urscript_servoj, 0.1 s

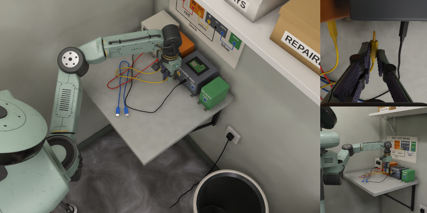R joints -56 112 88 82 -112 -95 -29, 774 116 70, 0 0 -100, 2 -100 0, 11. Torso joints 517. Base. Camera 234 -485 1196, 32 39 -86, 80 -60 3
servoj([-0.9727, 1.9542, 1.5313, 1.4355, -1.9495, -1.6570, -0.5088])
rq_move(232)
set_torso([0.517])
set_base([0.000, 0.000, 0.0000])

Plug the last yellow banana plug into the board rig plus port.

servoj([-0.9658, 1.9404, 1.5405, 1.4359, -1.9279, -1.6361, -0.5204])
rq_move(255)
